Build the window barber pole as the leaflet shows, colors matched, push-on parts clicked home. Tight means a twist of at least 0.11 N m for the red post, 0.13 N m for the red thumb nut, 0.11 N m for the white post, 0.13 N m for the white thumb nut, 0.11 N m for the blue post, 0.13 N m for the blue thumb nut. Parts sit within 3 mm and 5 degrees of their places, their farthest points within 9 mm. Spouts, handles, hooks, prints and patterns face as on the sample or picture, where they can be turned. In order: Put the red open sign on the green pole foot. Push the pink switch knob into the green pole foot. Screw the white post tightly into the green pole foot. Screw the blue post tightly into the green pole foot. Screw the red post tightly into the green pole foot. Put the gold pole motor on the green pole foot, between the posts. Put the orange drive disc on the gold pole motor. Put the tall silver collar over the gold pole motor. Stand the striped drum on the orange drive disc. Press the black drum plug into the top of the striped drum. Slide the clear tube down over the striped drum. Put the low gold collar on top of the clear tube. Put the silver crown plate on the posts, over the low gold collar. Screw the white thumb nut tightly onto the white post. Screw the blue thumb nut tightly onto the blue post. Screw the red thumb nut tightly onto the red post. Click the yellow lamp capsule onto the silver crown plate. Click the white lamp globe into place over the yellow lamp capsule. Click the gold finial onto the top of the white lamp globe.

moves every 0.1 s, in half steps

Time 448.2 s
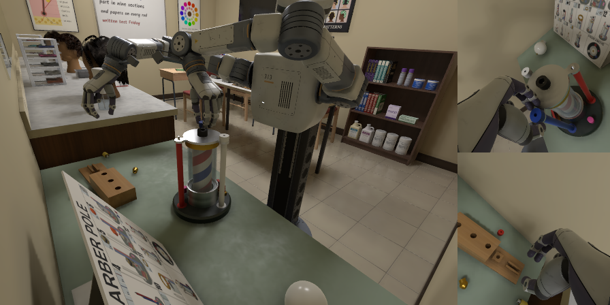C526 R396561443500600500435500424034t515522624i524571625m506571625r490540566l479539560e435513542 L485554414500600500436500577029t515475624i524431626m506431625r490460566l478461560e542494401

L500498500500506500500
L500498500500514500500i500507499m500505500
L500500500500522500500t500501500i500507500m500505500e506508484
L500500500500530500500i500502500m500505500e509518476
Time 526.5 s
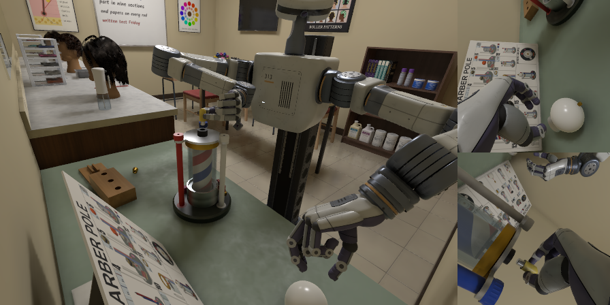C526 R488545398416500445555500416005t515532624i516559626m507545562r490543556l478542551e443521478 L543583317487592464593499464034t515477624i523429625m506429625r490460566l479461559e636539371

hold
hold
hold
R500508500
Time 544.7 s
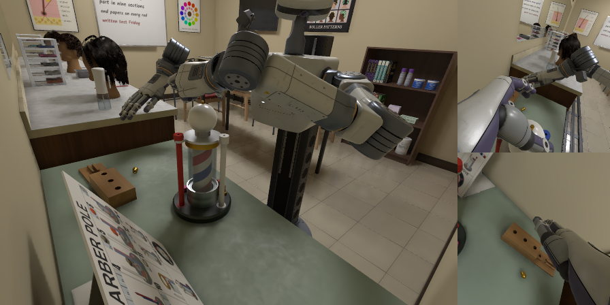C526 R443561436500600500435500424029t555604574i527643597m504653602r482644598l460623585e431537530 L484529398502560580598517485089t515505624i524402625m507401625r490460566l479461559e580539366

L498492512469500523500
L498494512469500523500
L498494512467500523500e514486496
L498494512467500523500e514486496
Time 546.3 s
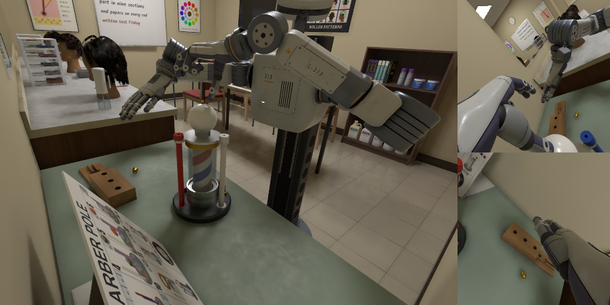C526 R443561436500600500435500424029t555604574i527643597m504653602r482644598l460623585e431537530 L481526404458588521579547460089t515505624i524402625m507401625r490460566l479461559e589533364

L500502500500500500500
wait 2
Lt505497501i500497499
Lt532478500i500489497m499491500r500501507l500501501
Lt555450487i502470486m499475496r499493532l499500516
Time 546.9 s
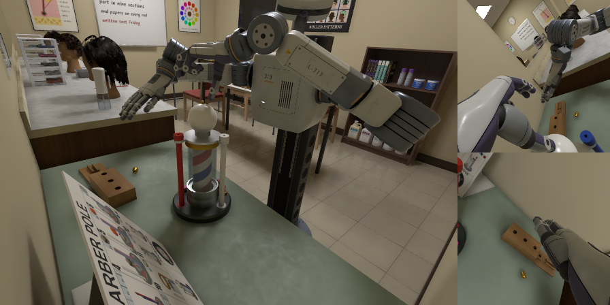C526 R443561436500600500435500424029t555604574i527643597m504653602r482644598l460623585e431537530 L481526404458588521579547460088t519503625i524400625m507401625r490460566l479461559e589533364

Lt551426468i502463477m498459487r494453553l492480540
Lt517418454i502472480m498458479r494408533l482437537
Lt486436460i501486488r494409502l481423512
Lt482466478i501492492m500487489l485441488
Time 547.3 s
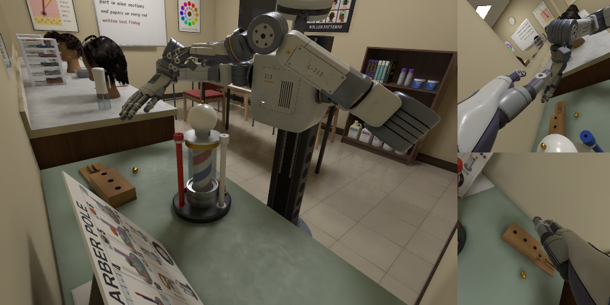C526 R443561436500600500435500424029t555604574i527643597m504653602r482644598l460623585e431537530 L481526404458588521579547460038t571410582i527361602m504351607r484378615l463406604e589533364

Lt485487493m500495495l496476486
Lt493496499r499491491l501492493
L500510500i500499499l502494495
L500528500
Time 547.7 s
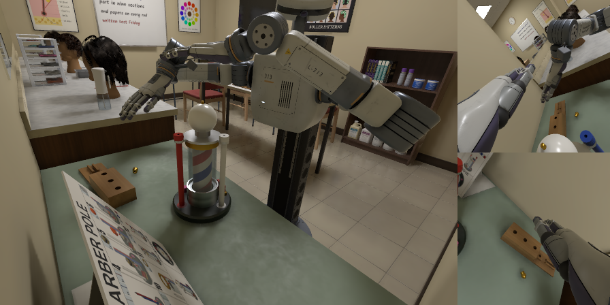C526 R443561436500600500435500424029t555604574i527643597m504653602r482644598l460623585e431537530 L481527404458588521579547460030t556396575i527356597m504347602r482356599l460379587e589533364

L500552500t501500500e516522498
L500574500e516532500
L500582500e520542501
L500584500t499500500i500500499e516544502
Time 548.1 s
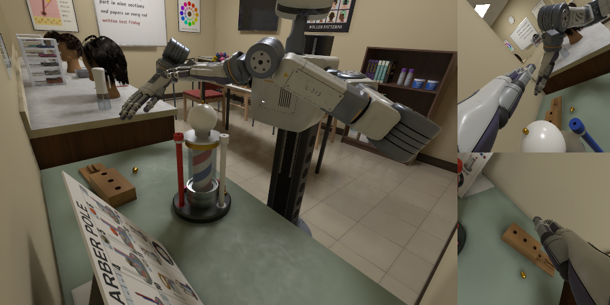C526 R443560436500600500435500424029t555604574i527643597m504653602r482644598l460623585e431537530 L481540404458588521579547460031t558397574i527356597m504347602r482355598l460377585e593540364

L500574500t498499500e514536502
L498554498i499500500
L498540500t499500500
L498530500i500500501
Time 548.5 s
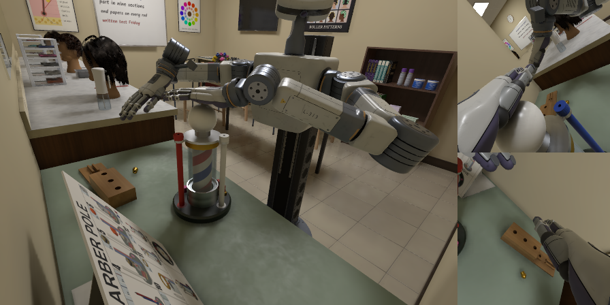C526 R443561436500600500435500424029t555604574i527643597m504653602r482644598l460623585e431537530 L481552404458588521579547460030t556396575i526356597m504347602r482355598l460377585e595546365

L496526500t500500499
L496524500t500499500
L498526498
L498524498
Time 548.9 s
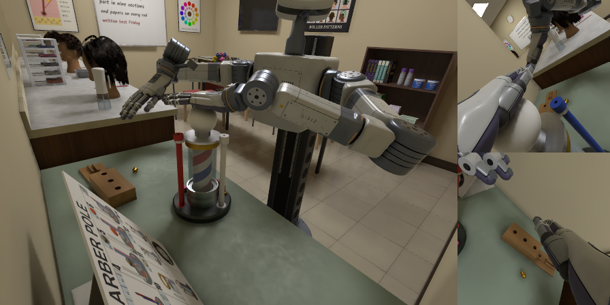C526 R444560437500600500435500424029t555604574i527643597m504653602r482644598l460623585e431537530 L480554404458588520579547460030t556396574i527356597m504347602r482355598l460377585e595547365

hold
hold
L498522498
Rt511492505i498496506m500492507r500499501
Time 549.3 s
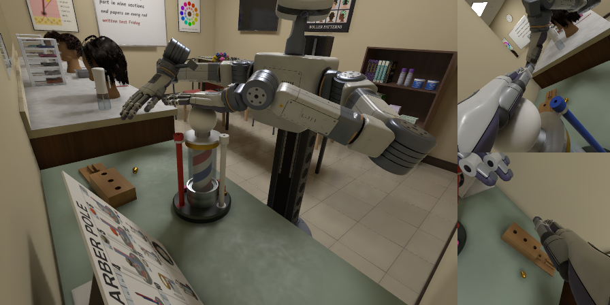C526 R444560437500600500435500424029t556604574i527643597m504653602r482644598l460623585e431537530 L480554404458589520579546460030t556396574i527356597m504347602r482355598l460377585e594547365

Rt523467521i494484516m499458523r501481514l501492508
Rt514437539i490471523m500411510r504429520l506461520
Rt479415545i491468521m502406471r507402486l515426503
Rt441414530i494478512m502437453r507422452l517427470
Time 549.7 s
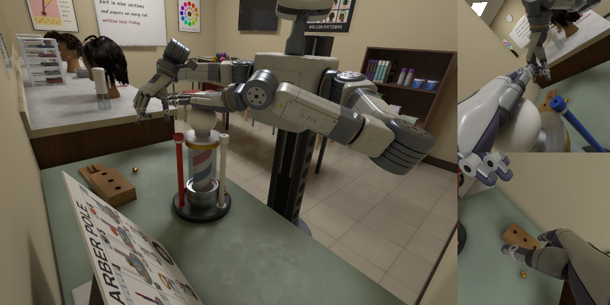C526 R444560437500600500435500424030t572546612i517616619m504565613r486574616l472582604e431537530 L480554404458589520579546460030t556396574i527356597m504347602r482355598l460377585e594547365

Rt450443512r504466451l506457458
Rt471470498
Rt487490497m500499494r500500494l504500490
R496504498t492506500i500495501l502500496 L498520498
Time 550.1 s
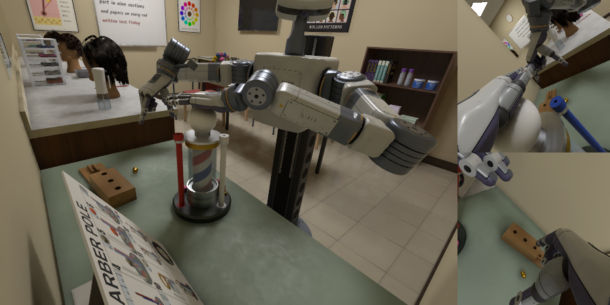C526 R444560437500600500435500424070t520489623i515604624m506544577r490540567l477539562e431537530 L480554404458589520579546460030t556396574i527356597m504347602r482355598l460377585e594547365

R486518500498508498500t495516501i500488501 L500510498
R474534501496516498500t498516501i500488501 L502498498
R460556505494526496500t499512500i500492499e503514526 L502490498
R450570509492534494500t500512500i500491499 L504480498
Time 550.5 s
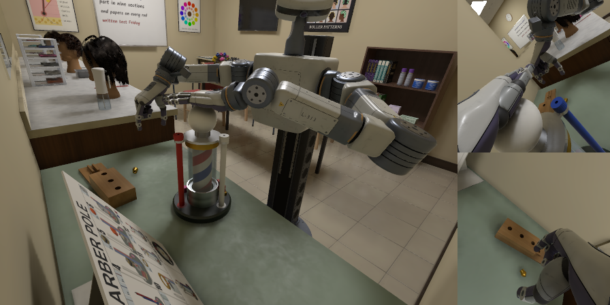C526 R438569437502600497425499433045t515507624i515590625m506544575r490540566l479539560e431539533 L481553404459589521579546460030t556396574i527356597m504347602r482355598l460377585e594546365

R446576511490538494500t500513500i500490500 L504466500
R444580510490540496500t500512500i500488500 L504454496e498476498
R444580510490540496500t500510500i500488500 L513452474498500496500e506468496
R442580510490540494500t500498500i500499500 L525452447494500490500e510464496
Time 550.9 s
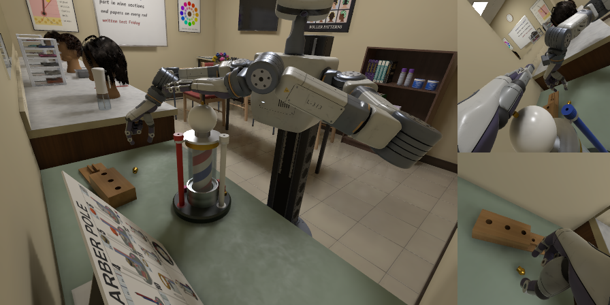C526 R426584439504599489410499457024t515521625i515576625m506544574r490540566l479539560e433544537 L483544401460589520580545460030t556396574i527356597m504347602r482355598l460377585e595542364

R450576511490536494500t500503499i500495499m501500499r500500499l500501499 L536460425492500486500e514466496
R456572509492532496500t500502500i500495500m501500500l500501500 L540464413492500484500e516464496
R472558505496520498500i500495500 L543476409491500482500
R484544502498510500500t500499500i500499500 L545486407491500480500
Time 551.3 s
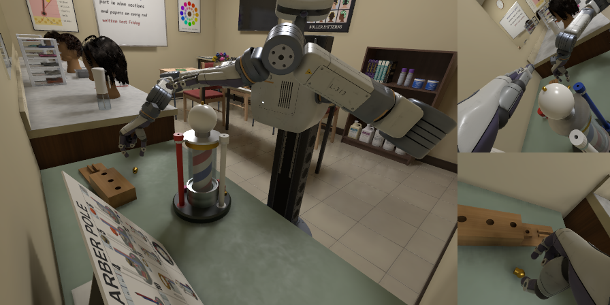C526 R419598440505599484403501474021t515522625i515572625m507543574r490540566l478539560e434549539 L491538383471595515584533457030t556396574i527356597m504347602r482355598l460377585e598536363

R494524500t500506499i500495499m500500499l501500499 L545504409491500480500
Rt500500499i500499500m499500500l501500500 L544522411491500480500
Rt500505499i500495499m499500499l500500499 L540540417491500480500
Rt501509498i501491498m500500497r500500497l500500498 L538552421491500480500e510500500
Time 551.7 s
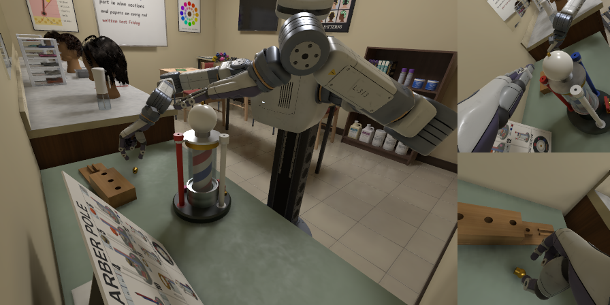C526 R418600440504599483403500475016t515525623i515568625m506543573r490540565l479539559e434550539 L500544365484598509588518456030t556396574i527356597m504347602r482355598l460377585e600534363

Rt501513497i502487497 L536562425491500482500e512502500
Rt500497501i500503501m500500502r500500501l500500501 L534562429491500482500
Rt499491502i499509502m500500502r500500502 L530560435490500484500
Rm500500502 L526552443492500486500
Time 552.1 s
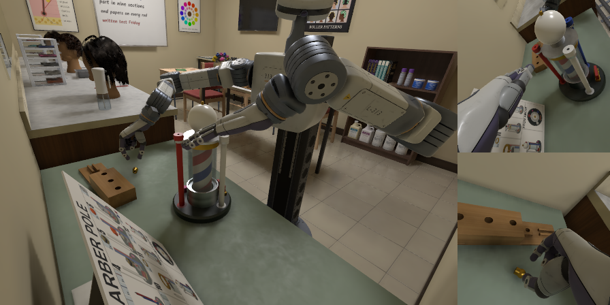C526 R418600440504599483403500475015t515525624i516569625m506543573r490540565l478539559e434550539 L508556351496600503589505455030t556396574i527356597m504347602r482355598l460377585e601535363

Rt500496501m500500501r500500501 L521540459494500490500
L515526472496500494500
L506514486496500496500
hold
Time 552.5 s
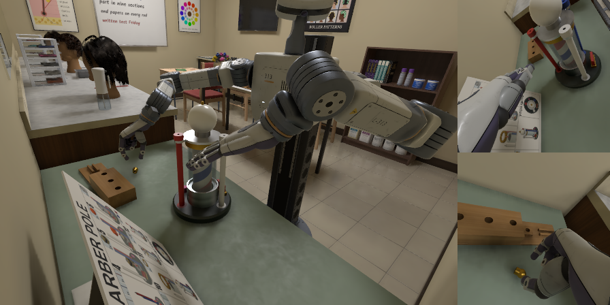C526 R418600440504599483403500475019t515523624i515571625m506543574r490540566l478539559e434550538 L510561345500600500589500455030t556396574i527356597m504347602r482355598l460377585e601536363

hold
hold
R502516500
R502534500498502500500
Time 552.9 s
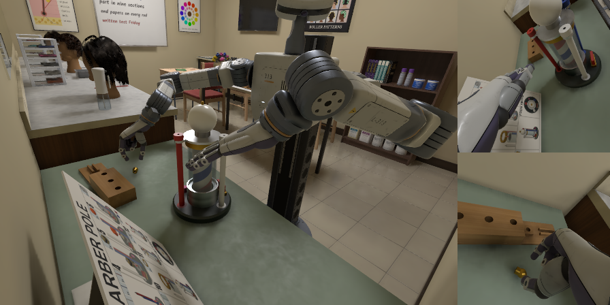C526 R418602440504598483403500475019t515523624i515571625m506543574r490540566l478539559e434550538 L510561346500600500589500455030t556396574i527356597m504347602r482355598l460377585e601536363

R500548500 L500500500
R498550500
R500544500
R502534502
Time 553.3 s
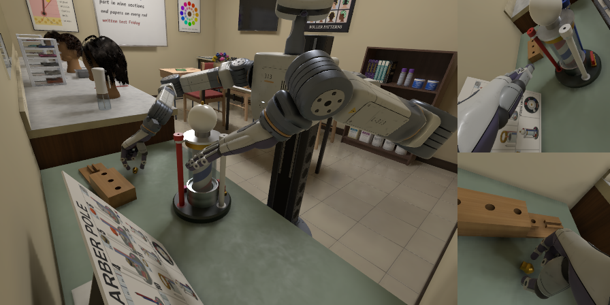C526 R418611440504598482403500476019t515523624i515571625m506543574r490540566l478539559e435554538 L510561346500600500589500455030t556396574i527356597m504347602r482355598l460377585e601536363

R500518500
hold
R500500500
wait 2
Rt500506500i500496500
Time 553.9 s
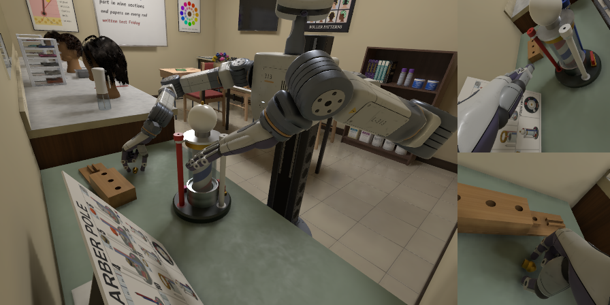C526 R418612440504598482403500476019t515523624i515571625m506543574r490540566l478539559e435555538 L510561346500600500589500455030t556396574i527356597m504347602r482355598l460377585e601536363

hold
Rt500506500
Rt500505500i500496500
Rt500504500i500496500
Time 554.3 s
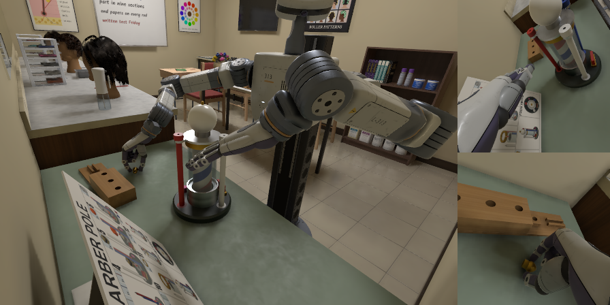C526 R418612440504598482403500476009t515531625i516566625m506543574r490540566l478539559e435555538 L510561346500600500589500455030t556396574i527356597m504347602r482355598l460377585e601536363

Rt500504500i500496500
Rt500505500i500496500
Rt500503499i500497499
Rt501508497i501492497m500500497r500501498l501500498
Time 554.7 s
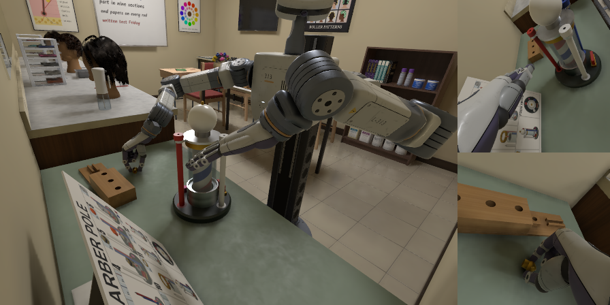C526 R418612440504598482403500476006t515532625i515564625m506543574r490540566l478539559e435555538 L510561346500600500589500455030t556396574i527356597m504347602r482355598l460377585e601536363

Rt501513495i502487495r500500497
Rt501514495i502487496m500500497r500500497l501500497
Rm500500497r500500497
Rt501513496m500500497r500500497l500500498
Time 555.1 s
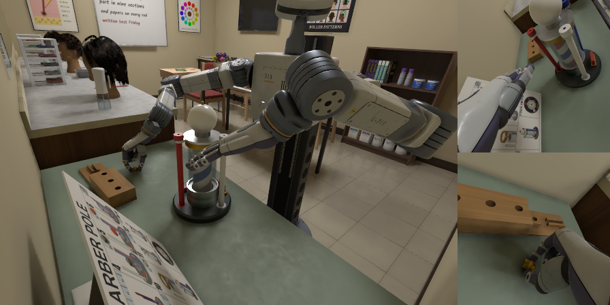C526 R418612440504598482403500476005t515534624i516563625m506544570r490540562l479540556e435555538 L510561346500600500589500455030t556396574i527356597m504347602r482355598l460377585e601536363

Rm500500497r500500497l500500498
hold
R500496500m500500497r500500497l500501498
R500480500
R502462498500500502500m500500497r500501498l500501498
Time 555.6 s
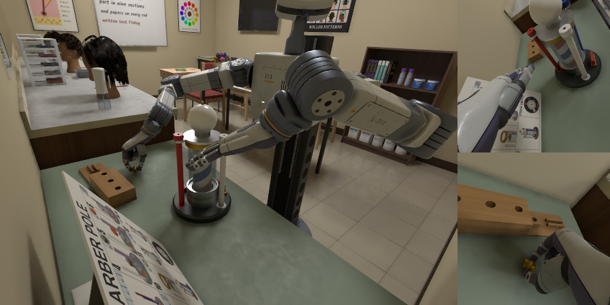C526 R418611440504598482403500476005t515534624i516563625m507544566r490540559l479540553e435555538 L510561346500600500589500455030t556396574i527356597m504347602r482355598l460377585e601536363

R510446494504492508500
R520438489508484516500m500501498r500501499l500501498
R526432483509480522500
R531430481509478526500m500501498r499501499
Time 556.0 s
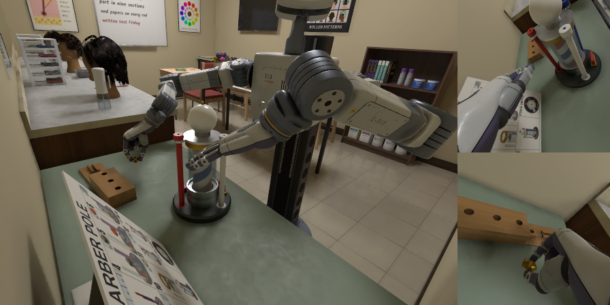C526 R421599439496599486406491467005t515534624i516563625m507544564r490541557l478541551e434552536 L510561346500600500589500455030t556396574i527356597m504347602r482355598l460377585e601536363

R533430481511476528500e491478474
R533430481511476528500e491476472
R533432481511476528500t501512496r500501499e491474472
R533432481511476528500e493480472
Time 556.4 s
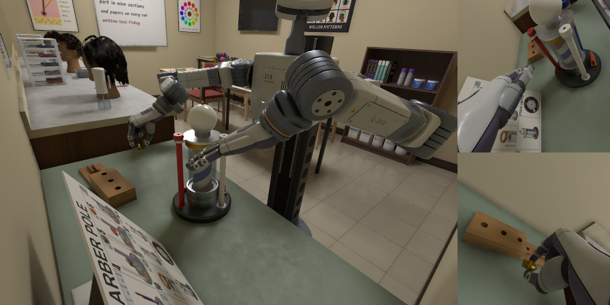C526 R427584435478597492416476451005t515534624i516563625m507545562r490542556l478542551e432547531 L510561346500600500589500455030t556396574i527356597m504347602r482355598l460377585e601536363

R533434481511474528500e495478470
R533430481511474528500
R532432483511474528500
R532432483511476526500
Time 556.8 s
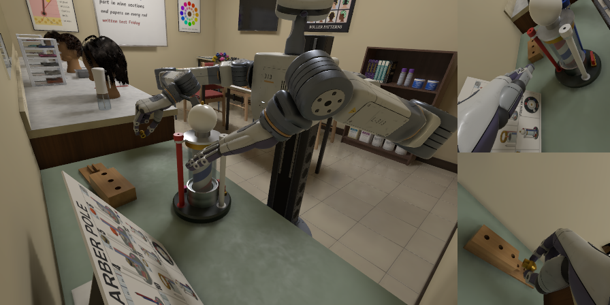C526 R433570431460591493432466435005t515534624i516563625m507545562r490542556l478542551e431543525 L510561346500600500589500455030t556396574i527356597m504347602r482355598l460377585e601536363

R532432483511476528500
R533432481511476528500
R532434483511476528500e499462472
R532432483511476528500
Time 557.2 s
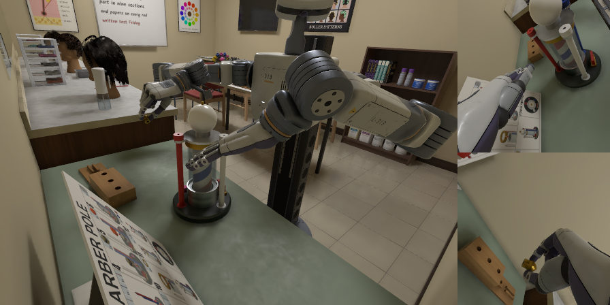C526 R439556428444582492452460422005t515534624i516563625m507545562r490542556l478542551e431536519 L510561346500600500589500455030t556396574i527356597m504347602r482355598l460377585e601536363

R532434483511476526500
R532434483511476526500
R530432483509474528500
R532434483509474528500
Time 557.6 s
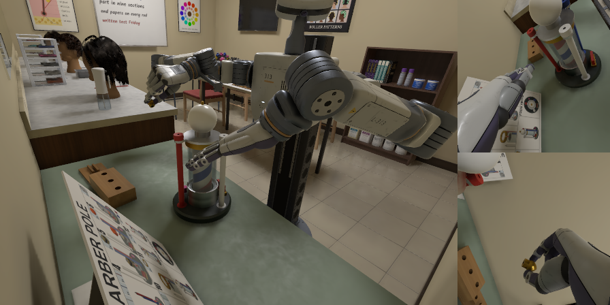C526 R445542424430571487475459412005t515534624i516563625m507545562r490542556l478542551e431529514 L510561346500600500589500455030t556396574i527356597m504347602r482355598l460377585e601536363

R534440483511474528500
R539444481511476528500e507456480
R541454477511476528500
R545460475509476526500
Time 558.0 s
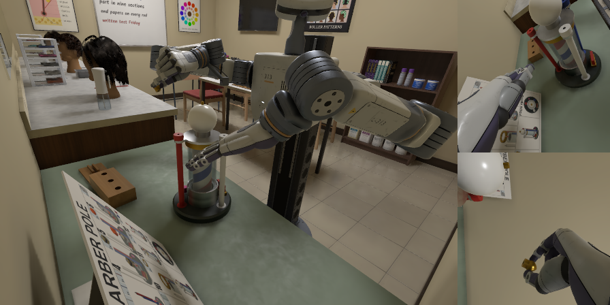C526 R452530420420557479498464407005t515534624i516563625m507545562r490542556l478542551e432521510 L510561346500600500589499455030t556396574i527356597m504347602r482355598l460377585e601536363

R549470471511474526500
R553476469511474528500
R555486468511474528500
R559492466509476528500
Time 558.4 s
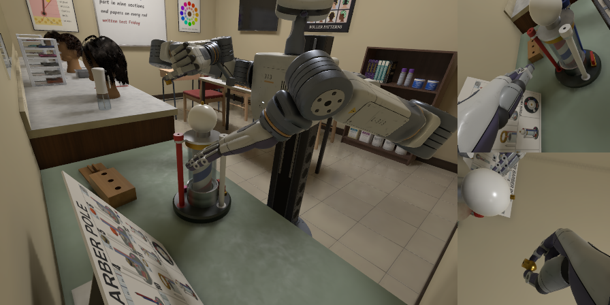C526 R461525414416544470519472406005t515534624i516563625m507545562r490542556l478542551e434517503 L510561346500600500589500455030t556396574i527356597m504347602r482355598l460377585e601536363

R563498464509476528500e517476454
R565502462511476528500
R565502462511474528500
R565504464511474526500
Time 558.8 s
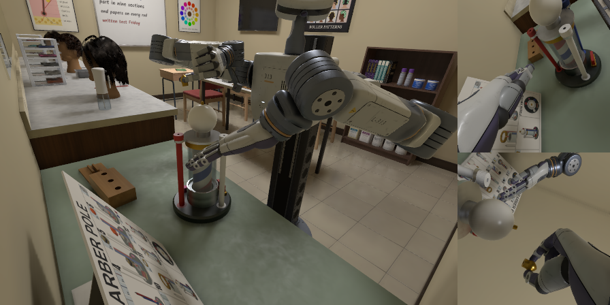C526 R474524406414530458539485409005t515534624i516563625m507545562r490542556l478542551e438512493 L510561346500600500589500455030t556396574i527356597m504347602r482355598l460377585e601536363

R559508466509478524500
R553514469507480522500
R535524479506486514500e515496474
R516528490
